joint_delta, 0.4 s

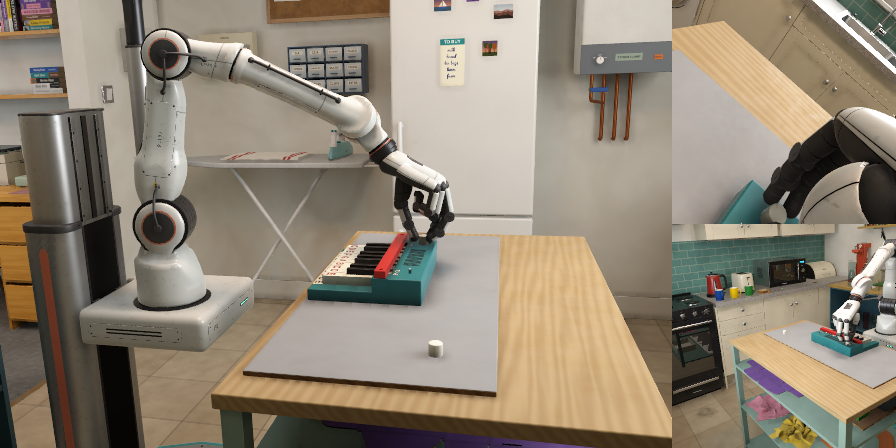R joints -15 0 116 -17 31 6, 606 151 86, 1 0 -100, 99 14 1, 15, tips 21 48 177, 34 85 179, 8 84 177, -14 61 79, -31 59 72. Torso joints 409. Base. Camera 766 -1240 434, -24 94 -22, 97 24 -3

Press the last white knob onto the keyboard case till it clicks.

R502499498502503495510t500496500i499505499m501507500r500497507l501498505 B500500500
